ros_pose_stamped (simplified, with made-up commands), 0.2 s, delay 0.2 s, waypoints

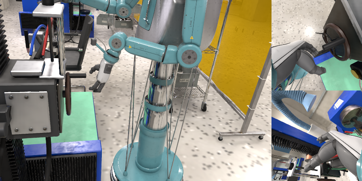R 542 -205 1202, 5 99 10, 95 -2 -31, 96, tips 15 -12 123, 21 106 124, 4 106 125. L 364 107 909, 44 -65 -62, 0 -69 73, 61, tips 15 -9 125, 21 -85 126, 4 -85 125. Camera 422 1083 1374, -23 -86 -46, -97 21 9
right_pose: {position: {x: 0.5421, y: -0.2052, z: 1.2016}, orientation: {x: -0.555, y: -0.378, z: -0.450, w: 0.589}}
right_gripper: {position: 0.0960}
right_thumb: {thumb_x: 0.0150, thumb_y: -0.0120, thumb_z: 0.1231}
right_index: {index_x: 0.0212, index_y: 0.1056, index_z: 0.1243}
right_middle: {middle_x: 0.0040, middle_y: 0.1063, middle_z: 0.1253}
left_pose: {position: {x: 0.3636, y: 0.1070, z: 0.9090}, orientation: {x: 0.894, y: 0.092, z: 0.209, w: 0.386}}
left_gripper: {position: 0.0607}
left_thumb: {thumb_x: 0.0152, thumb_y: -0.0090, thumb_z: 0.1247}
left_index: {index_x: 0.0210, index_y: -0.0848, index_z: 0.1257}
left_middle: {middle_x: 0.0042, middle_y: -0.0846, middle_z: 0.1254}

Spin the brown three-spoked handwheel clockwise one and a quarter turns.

right_pose: {position: {x: 0.5423, y: -0.2051, z: 1.2016}, orientation: {x: -0.555, y: -0.378, z: -0.449, w: 0.589}}
left_pose: {position: {x: 0.4116, y: 0.1066, z: 0.9137}, orientation: {x: 0.894, y: 0.092, z: 0.209, w: 0.385}}
left_gripper: {position: 0.0371}
left_thumb: {thumb_x: 0.0157, thumb_y: -0.0210, thumb_z: 0.1238}
left_index: {index_x: 0.0211, index_y: -0.0731, index_z: 0.1252}
left_middle: {middle_x: 0.0042, middle_y: -0.0746, middle_z: 0.1250}
